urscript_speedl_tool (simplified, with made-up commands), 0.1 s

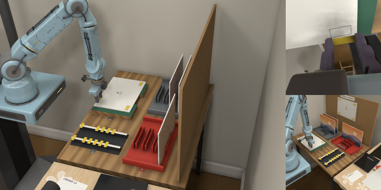R -268 1112 1486, 0 100 0, -31 0 -95, 33. Base. Camera 1181, -2 60 80, 100 4 0

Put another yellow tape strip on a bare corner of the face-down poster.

speedl(in_tool([0.000, 0.000, 0.000, 0.00, 0.00, 0.00]), a=5)
rq_move(150)
set_base([0.000, 0.000, 0.00])
